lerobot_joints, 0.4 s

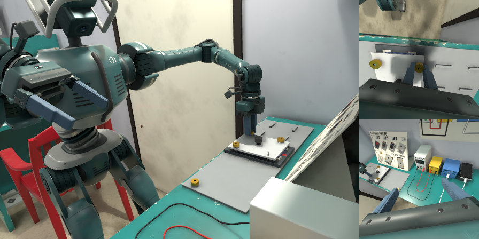R joints 55 62 -15 141 -101 87 33, 395 -195 1112, 70 40 -59, 52 -85 4, 110. L joints 99 70 -110 101 -89 78 -158, 437 379 854, 0 0 -100, 15 99 0, 21. Torso joints 337. Base. Camera 810 -392 1234, -64 68 -35, 75 65 -10
{"right_j1.pos": 55.2, "right_j2.pos": 61.8, "right_j3.pos": -15.4, "right_j4.pos": 141.3, "right_j5.pos": -100.8, "right_j6.pos": 86.9, "right_j7.pos": 33.1, "right_grip.pos": 100, "left_j1.pos": 98.8, "left_j2.pos": 69.7, "left_j3.pos": -109.9, "left_j4.pos": 101.3, "left_j5.pos": -89.3, "left_j6.pos": 77.9, "left_j7.pos": -157.8, "left_grip.pos": 19, "t1.pos": 337.1, "forward.pos": 0.0, "left.pos": 0.0, "turn_left.pos": 0.0}

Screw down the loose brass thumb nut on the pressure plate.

{"right_j1.pos": 55.1, "right_j2.pos": 61.8, "right_j3.pos": -15.4, "right_j4.pos": 141.3, "right_j5.pos": -100.8, "right_j6.pos": 86.9, "right_j7.pos": 33.1, "right_grip.pos": 100, "left_j1.pos": 98.8, "left_j2.pos": 69.7, "left_j3.pos": -109.9, "left_j4.pos": 101.3, "left_j5.pos": -89.3, "left_j6.pos": 77.9, "left_j7.pos": -155.6, "left_grip.pos": 33, "t1.pos": 337.1, "forward.pos": 0.0, "left.pos": 0.2, "turn_left.pos": 0.0}
